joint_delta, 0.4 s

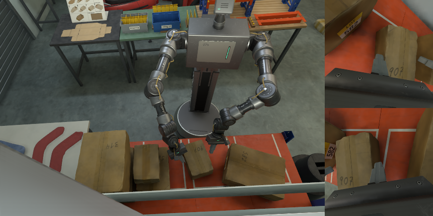R joints 82 17 -113 53 -36 14 -73, 721 -152 108, 29 39 -88, 50 -84 -20, 0. L joints 89 4 -125 81 -39 -26 6, 641 28 108, 52 -15 -84, 25 -91 32, 0. Torso joints 830. Base. Camera 1101 -164 1318, -53 -11 -84, -12 99 -6

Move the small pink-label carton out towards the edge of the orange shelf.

R472482499483519486499500 L457482512441512498464500 B500500500
